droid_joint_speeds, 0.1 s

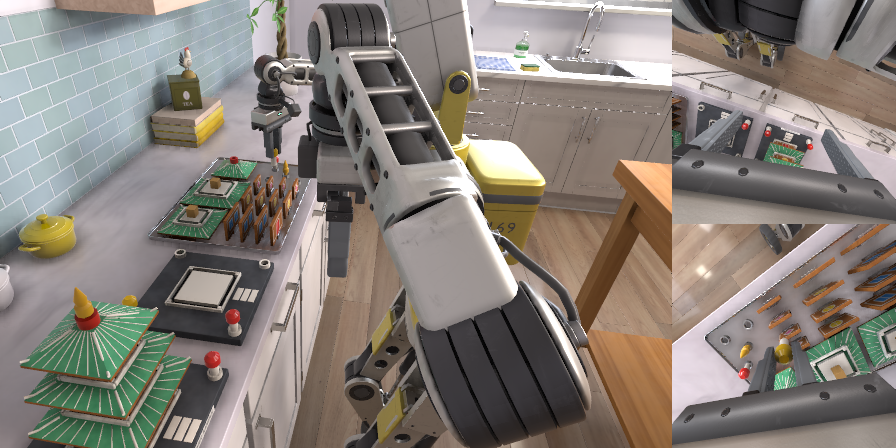R joints 110 80 -100 111 -84 98 -122, 373 -385 1045, 0 -1 -100, 46 89 -1, 23. L joints 156 69 -98 128 -35 115 -110, 200 259 1233, 0 0 -100, 0 100 0, 110. Torso joints 438. Base. Camera 206 669 1516, -1 -84 -55, -100 -2 4

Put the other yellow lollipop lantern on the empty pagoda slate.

[-0.21, -0.88, 0.11, -0.20, 0.14, -0.22, 0.65, 0.81, 0.00, -0.01, 0.00, 0.00, 0.00, -0.01, 0.00, 0.00, 0.001, 0.000, 0.000, 0.00]
